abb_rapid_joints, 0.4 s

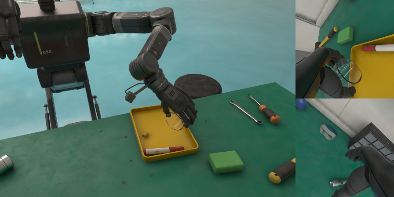R joints 133 23 -80 85 -94 98 -119, 524 -66 363, 0 0 -100, 100 0 0, 96, tips 15 -12 123, 21 106 124, 4 106 125, -13 107 122, -28 104 102. L joints 114 41 -112 82 60 -85 67, 622 361 77, -18 31 -93, -86 -50 0, 62, tips 15 -9 124, 21 -85 126, 4 -86 125, -13 -87 121, -28 -82 109. Torso joints 182. Camera 1157 54 588, -77 28 -57, 34 94 1
T_ROB_R: MoveAbsJ [133.2,23.2,-80.2,84.7,-93.7,98.3,-119.1], vmax, fine, tool0;
T_ROB_R: g_MoveTo 96.0;
T_ROB_R: Set_thumb [14.9,-12.0,123.1];
T_ROB_R: Set_index [21.1,105.6,124.2];
T_ROB_R: Set_middle [3.9,106.3,125.3];
T_ROB_R: Set_ring [-12.6,106.7,121.6];
T_ROB_R: Set_little [-28.2,104.3,102.2];
T_ROB_L: MoveAbsJ [114.3,41.3,-111.6,82.2,60.4,-85.0,66.5], vmax, fine, tool0;
T_ROB_L: g_MoveTo 61.7;
T_ROB_L: Set_thumb [14.9,-9.1,124.2];
T_ROB_L: Set_index [20.8,-85.4,125.6];
T_ROB_L: Set_middle [3.9,-86.2,125.1];
T_ROB_L: Set_ring [-12.7,-87.2,121.2];
T_ROB_L: Set_little [-27.6,-82.4,109.4];
Set_torso [182.2];

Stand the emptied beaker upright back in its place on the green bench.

T_ROB_R: MoveAbsJ [133.2,23.2,-80.2,84.6,-93.7,98.3,-119.2], vmax, fine, tool0;
T_ROB_L: MoveAbsJ [114.8,51.0,-105.6,89.7,63.4,-75.9,71.6], vmax, fine, tool0;
T_ROB_L: g_MoveTo 47.0;
T_ROB_L: Set_thumb [14.2,-31.1,121.3];
T_ROB_L: Set_index [20.5,-73.4,125.2];
T_ROB_L: Set_middle [4.1,-77.8,124.0];
T_ROB_L: Set_ring [-12.3,-83.4,121.1];
T_ROB_L: Set_little [-27.6,-82.2,109.4];
